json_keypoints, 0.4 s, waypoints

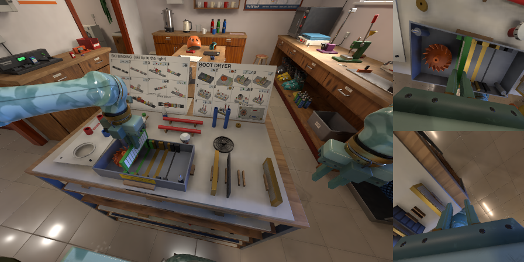R 385 -310 139, 0 0 -100, -42 -91 0, 28. L 415 285 134, 0 0 -100, 0 -100 0, 9. Base. Camera 156 15 493, 71 12 -70, 17 -98 0
{"right": {"points": [384.4, -310.2, 258.7, 394.6, -288.4, 138.7, 374.5, -331.9, 138.6]}, "left": {"points": [414.2, 285.1, 254.0, 414.5, 270.5, 134.0, 414.5, 299.3, 134.0]}, "base": [0.0, 0.0, 0.000]}

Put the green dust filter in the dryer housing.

{"right": {"points": [384.8, -310.4, 258.4, 394.9, -288.7, 138.4, 374.9, -332.2, 138.4]}, "left": {"points": [413.6, 287.8, 247.0, 413.9, 278.0, 127.0, 413.9, 298.2, 127.0]}}
